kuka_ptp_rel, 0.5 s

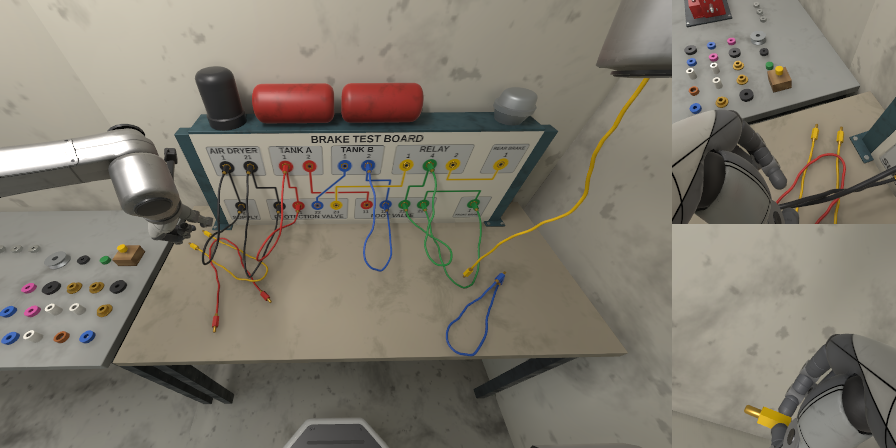R joints 153 84 -130 128 -127 109 28, 525 -444 651, 92 -39 -1, -38 -89 -27, 0, tips 18 40 122, 19 63 123, 7 48 68, -11 47 60. L joints 66 79 -70 119 -117 83 -18, 554 322 243, 43 -35 -83, 1 -92 39, 10, tips 17 -32 122, 18 -70 124, 6 -46 80, -11 -43 71. Torso joints 826. Base. Head -1 47. Camera 134 -1 704, 68 -1 -73, -1 -100 0

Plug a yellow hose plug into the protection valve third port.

R: PTP_REL {A1 0.09, A2 0.23, A3 -0.09, A4 0.18, A5 -0.12, A6 0.04, A7 -0.06}
L: GRIP(9.7)
